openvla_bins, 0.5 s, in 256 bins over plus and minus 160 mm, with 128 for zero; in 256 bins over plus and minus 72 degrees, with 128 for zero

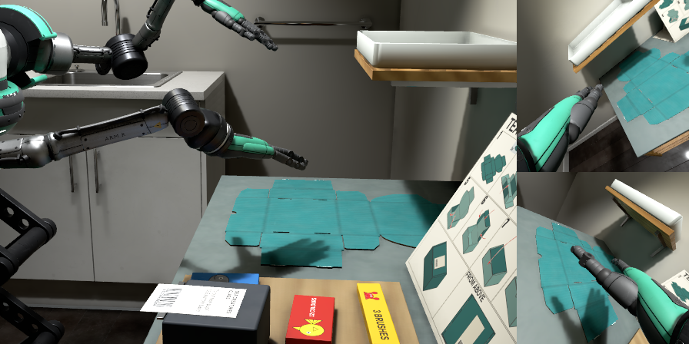R -8 38 1137, 19 89 42, 73 -41 54, 70, tips 108 63 61, 27 143 97, 5 154 102, -17 145 97, -39 121 88. L -69 -272 1537, -1 97 26, -100 -3 7, 30, tips 55 -104 75, 27 -143 97, 5 -153 102, -17 -144 98, -39 -120 89. Base. Camera 1245, 1 -97 -26

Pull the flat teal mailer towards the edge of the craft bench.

128 128 128 128 128 128 255 135 99 114 128 128 128 128 128 128 128 128 128 128 128 128 128 128 128 128 128 128 79 128 128 128 128 128 128 128 128 128 128 128 128 128 128 128 128 128 128
